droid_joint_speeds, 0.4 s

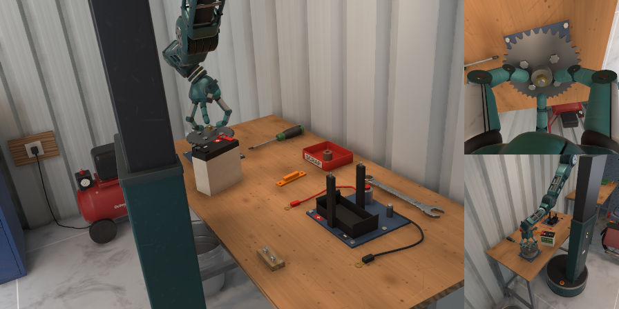R joints -95 38 41 -32 -103 -53, 98 449 100, 0 0 -100, -85 53 0, 46, tips 0 -32 137, 27 16 137, -27 16 136. Torso joints 830. Base. Camera -140 -801 573, 21 89 -41, 95 -28 -11

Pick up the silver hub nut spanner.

[0.30, -0.25, 0.56, -0.14, -0.11, -0.41, 0.69, 0.000, 0.000, 0.000, 0.000, 0.000, 0.000, 0.000, 0.000, 0.000, 0.000, 0.000, 0.000, 0.000]
